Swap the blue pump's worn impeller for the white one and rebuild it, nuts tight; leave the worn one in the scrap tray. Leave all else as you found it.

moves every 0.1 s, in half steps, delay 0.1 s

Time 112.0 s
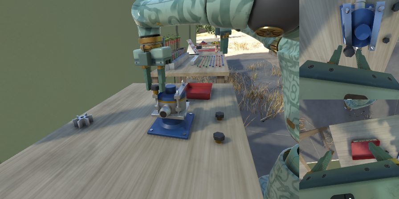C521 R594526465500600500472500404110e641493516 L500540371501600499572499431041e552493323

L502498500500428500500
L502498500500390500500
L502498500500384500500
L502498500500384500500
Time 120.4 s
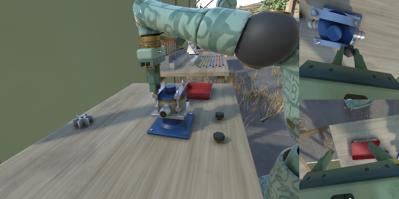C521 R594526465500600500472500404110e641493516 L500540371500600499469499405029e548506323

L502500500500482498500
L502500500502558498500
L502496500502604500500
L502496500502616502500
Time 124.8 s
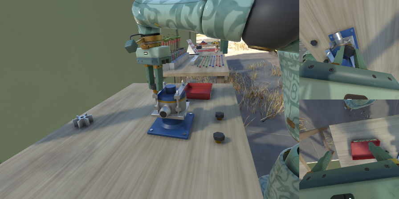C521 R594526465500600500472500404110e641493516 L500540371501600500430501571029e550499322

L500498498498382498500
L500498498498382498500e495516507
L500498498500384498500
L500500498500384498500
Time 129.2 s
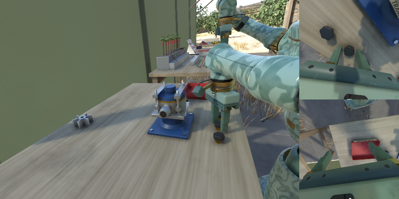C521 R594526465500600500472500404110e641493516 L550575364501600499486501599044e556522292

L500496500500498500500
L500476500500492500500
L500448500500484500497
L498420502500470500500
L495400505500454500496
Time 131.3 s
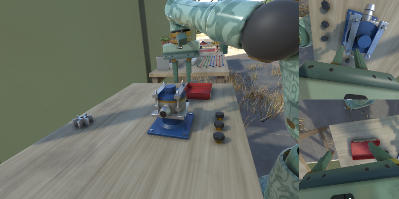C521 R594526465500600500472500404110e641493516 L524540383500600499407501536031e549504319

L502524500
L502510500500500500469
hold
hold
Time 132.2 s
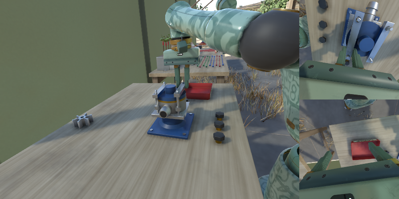C521 R594526465500600500472500404110e641493516 L524543383501600500407501537018e549506318

L507434503500512500500
L533440517500528502500
L564454535500546502500
L588472548500552500500
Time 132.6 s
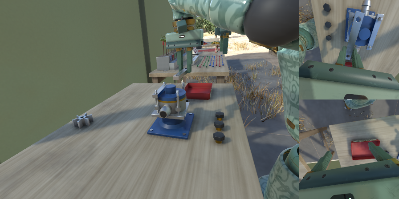C521 R594526465500600500472500404110e641493516 L529530386500600500414500551018e551497320

L601490554500552498500
L603498556500550500500
L605500558500550500500
L605500558500552500500
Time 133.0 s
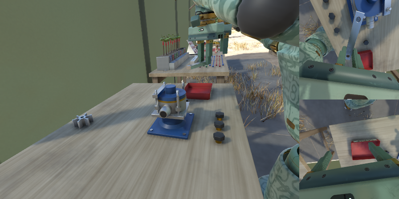C521 R594526465500600500472500404110e641493516 L550528398500600499441500580018e552494328

L599510552500552498500
L568548537500552498500e492534544
L535590517502554498500e481566521
L511612505502554500500
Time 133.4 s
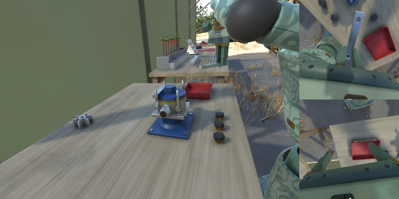C521 R594526465500600500472500404110e641493516 L567535408500600499477501597018e552496340

L502616500502552500500
L502614500500550500500
L502610500500546500500
L500596500502540502500
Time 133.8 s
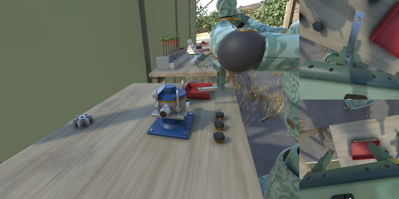C521 R594526465500600500472500404110e641493516 L568562408501600499517501598018e548512340

L500574498502532502500
L502552498500520502500
L502532500
L502514500500500500500
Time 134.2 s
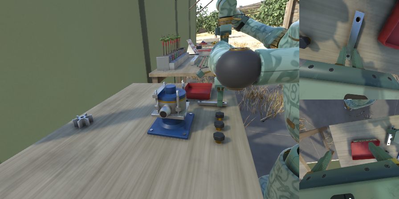C521 R594526465500600500472500404110e641493516 L568577408500600499537500593018e547521339

hold
hold
hold
L500498500
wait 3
L502500500500500500514
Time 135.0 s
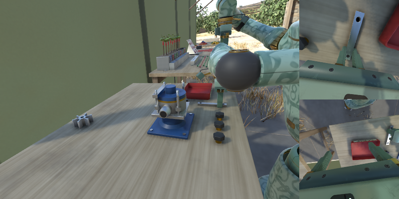C521 R594526465500600500472500404110e641493516 L568578408500600499537500593018e547522339

hold
hold
hold
L500488500500504500500
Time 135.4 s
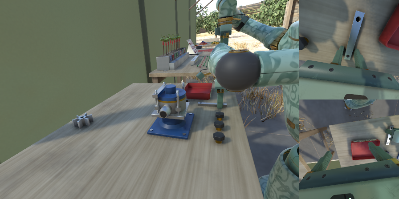C521 R594526465500600500472500404110e641493516 L568578408500600499537500593032e547522339

L500464500500510500500
L500436498500520500500
L497408496500534500500
L489390494500546500500
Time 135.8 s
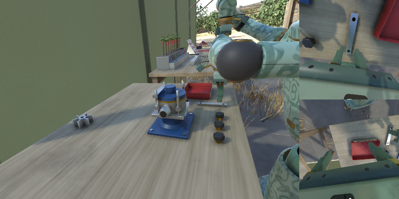C521 R594526465500600500472500404110e641493516 L568568408500600499548500588032e547517339

L476386487500556500500
L456396478500562500500
L433414467500564500500
L413438456500564500500
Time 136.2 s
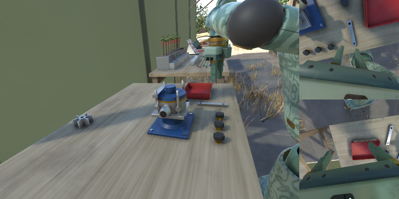C521 R594526465500600500472500404110e641493516 L560544404500600499580500560032e550499335

L400462450500560500500
L396480448500556502500
L393492447500552502500
L391500445500550502500
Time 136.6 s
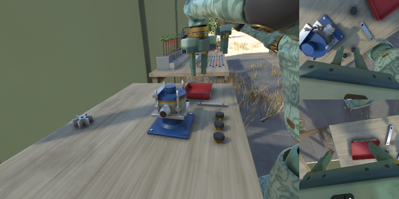C521 R594526465500600500472500404110e641493516 L538537393501600500598499519032e553491324

L391502445500548502500
L393502447498548502500
L396500448498546502500
L407500455498542502500
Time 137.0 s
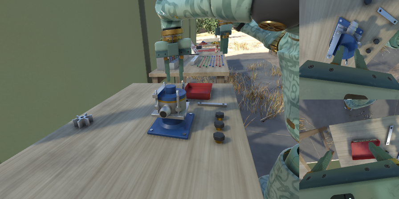C521 R594526465500600500472500404110e641493516 L514537381501600500599499483032e553491321

L432502465498532502500
L458502478501520504500
L480502491
L496502499498502502500
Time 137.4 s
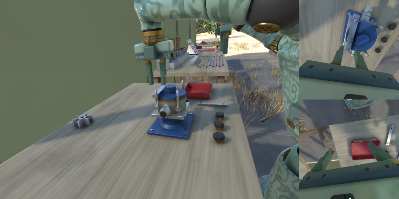C521 R594526465500600500472500404110e641493516 L501537374501600500593500463032e553492325

L500500502498500500500
hold
L502500500
L502506500
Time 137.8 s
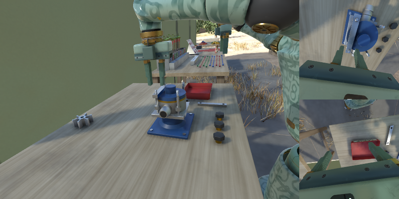C521 R594526465500600500472500404110e641493516 L501537374500600500593499463032e553492325

L500520500
L500532500
L502536500
L502532500
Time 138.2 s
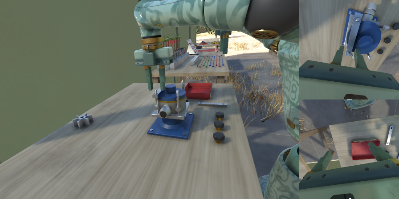C521 R594526465500600500472500404110e641493516 L501542375500600499593499463032e552494324

L502518500
L502506500500500500468
hold
hold
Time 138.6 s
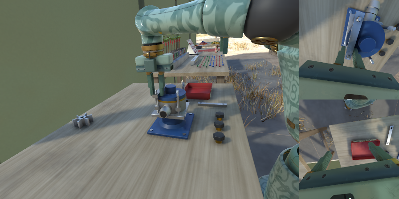C521 R594526465500600500472500404110e641493516 L501546374500600499593499463018e551496323

hold
L500490500
L500468500
L500444500500498500500
L502428500500492502500
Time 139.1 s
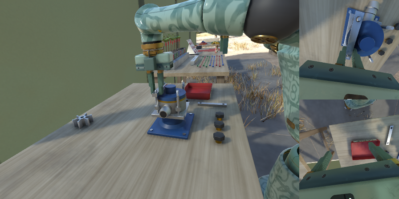C521 R594526465500600500472500404110e641493516 L501543374501600499593499463018e552495324

L504430483500482502500
L508444442500468500500
L510464404500456500500
L513482381502454500500
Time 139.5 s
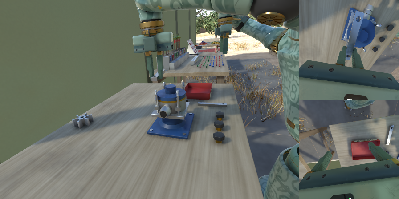C521 R594526465500600500472500404110e641493516 L502530369500600499597500477018e555488322

L516492376502456500500
L516496374500456500500
L516496374498456498500
L516496374500456498500
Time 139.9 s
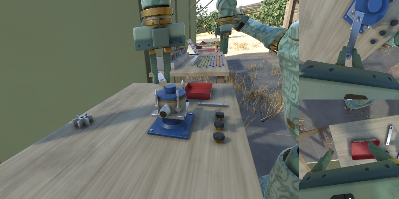C521 R594526465500600500472500404110e641493516 L505528343500600500599500511018e561488300

L514498375500456500500
L516498374500456500500
L516512385498454500500
L511546411498452500500
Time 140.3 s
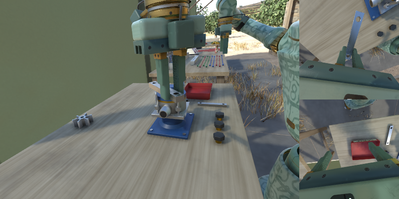C521 R594526465500600500472500404110e641493516 L508527315500600500590500543018e570491283

L506580445500452498500
L503606475500454498500
L501620494500456500500
L502622500500456502500
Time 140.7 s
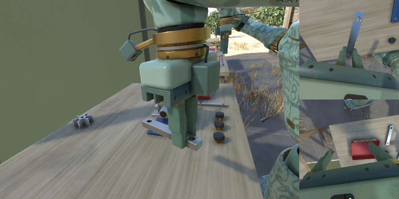C521 R594526465500600500472500404110e641493516 L510544302501600499569500573018e574501274

L502616500502458502500
L500600500502464502500
L500578500500472502500
L502552502500486502500
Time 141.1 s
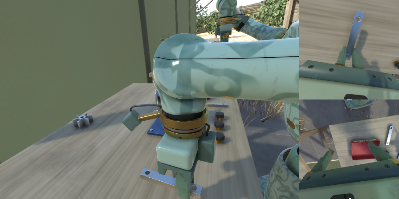C521 R594526465500600500472500404110e641493516 L510570302501600499543500590018e574512270

L502530502
L500512500
L500502500500500500500
hold
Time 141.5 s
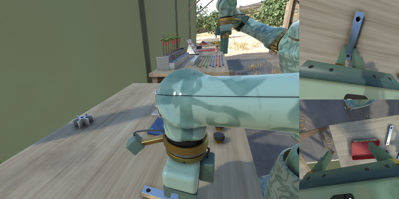C521 R594526465500600500472500404110e641493516 L510578302500600499537501593018e574515270

hold
L502498500500500500514
hold
hold
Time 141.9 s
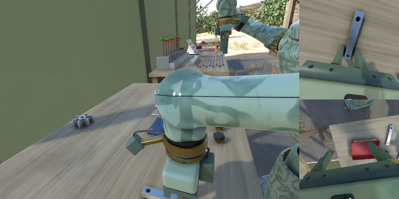C521 R594526465500600500472500404110e641493516 L510578302500600499537500593032e574515270

hold
L500488500
L500462500
L500432500500500500504
L503402504
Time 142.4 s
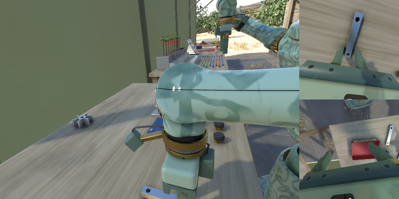C521 R594526465500600500472500404110e641493516 L510574302500600499537500593032e574514270

L502386514500500500504
L503386532
L504394554500500500504
L506414580
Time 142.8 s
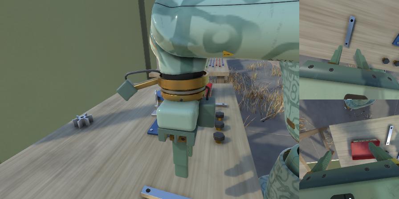C521 R594526465500600500472500404110e641493516 L510551305500600500536500593040e573506273

L506438600500500498503
L504464615
L506484622500500500503
L508494622e463482566
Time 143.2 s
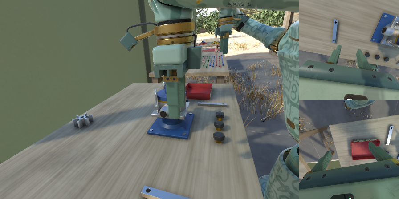C521 R594526465500600500472500404110e641493516 L511537326500600499536501593047e566498284

L508500622502500500503
L506500624
L506502622
L505502619
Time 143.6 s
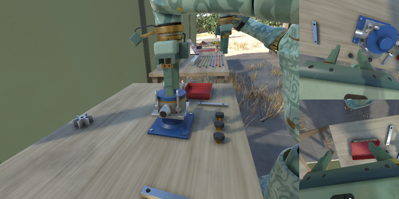C521 R594526465500600500472500404110e641493516 L512536354501600499536501593053e558494300

L505500606502500500504
L506500580
L503500548
L501502520
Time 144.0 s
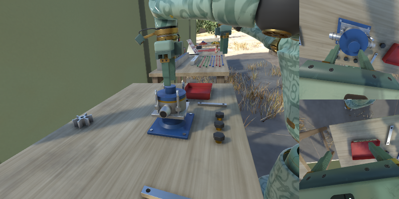C521 R594526465500600500472500404110e641493516 L513536376501600499536500593057e553494318

L501500504
hold
hold
L502514498
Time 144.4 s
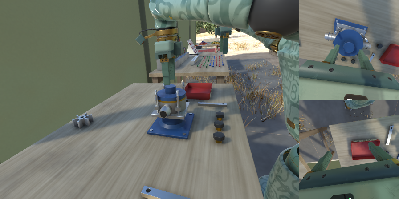C521 R594526465500600500472500404110e641493516 L513536379501600500536500593057e552494321

L502530498
L500534498
L500532498
L502520498500500502500
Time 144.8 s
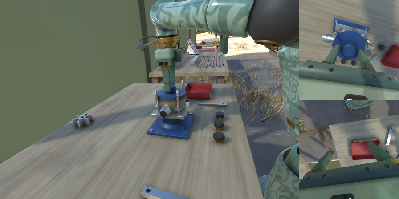C521 R594526465500600500472500404110e641493516 L512543379501600500536500593057e551497319

L502508500500500502460
L502500500500500500460
L502500500500500500460
L500500500500500500490
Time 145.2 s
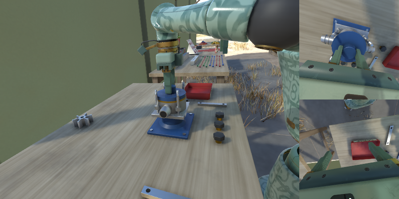C521 R594526465500600500472500404110e641493516 L513545379500600500536500593038e551499318

L500496500500500500490
L502474500500500500490
L502450500
L502432500
L499426494
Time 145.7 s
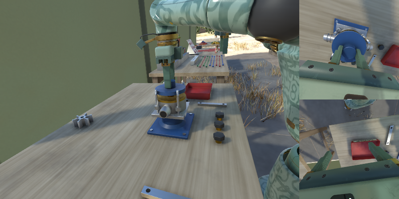C521 R594526465500600500472500404110e641493516 L512538379500600500536500593038e552496319

L484438462
L471454423
L461474397
L455488387
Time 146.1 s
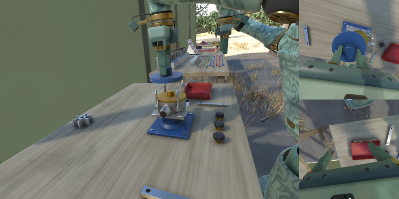C521 R594526465500600500472500404110e641493516 L508526367500600500536500593038e555488317

L453496386
L455502385
L461524401498500502500
L471552423
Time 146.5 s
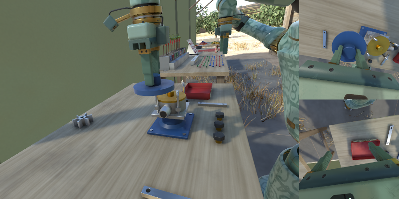C521 R594526465500600500472500404110e641493516 L498527342500600500536500593038e558489307

L484586456498500500500
L494610485
L500622500
L502618502
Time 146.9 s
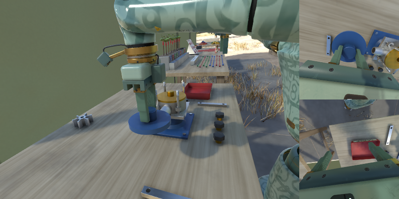C521 R594526465500600500472500404110e641493516 L495548334500600499536501593038e557499299

L504604499
L504586501
L502560502
L502536502
